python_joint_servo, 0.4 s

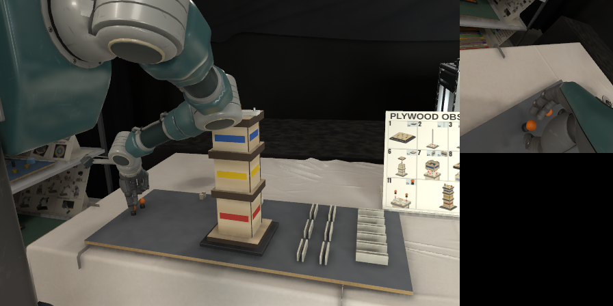R joints 63 -3 -107 67 31 -48 71, 519 219 50, 0 0 -100, 87 50 0, 28, tips 15 25 124, 24 68 125, 6 68 126, -10 40 66, -21 40 60. Torso joints 756. Base. Camera -336 -407 498, 90 33 -29, 33 -94 -5
arm.servo_j([1.106, -0.055, -1.873, 1.177, 0.549, -0.830, 1.235])
arm.gripper.move(0.028)
arm.move_thumb(0.015, 0.025, 0.124)
arm.move_index(0.024, 0.068, 0.125)
arm.move_middle(0.006, 0.068, 0.126)
arm.move_ring(-0.010, 0.040, 0.066)
arm.move_little(-0.021, 0.040, 0.060)
torso.move(0.756)
base.move(0.000, 0.000, 0.000)

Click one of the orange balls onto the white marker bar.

arm.servo_j([1.081, -0.057, -1.851, 1.158, 0.529, -0.827, 1.216])
arm.move_thumb(0.015, 0.025, 0.125)
arm.move_index(0.024, 0.068, 0.126)
arm.move_little(-0.021, 0.040, 0.059)
torso.move(0.755)
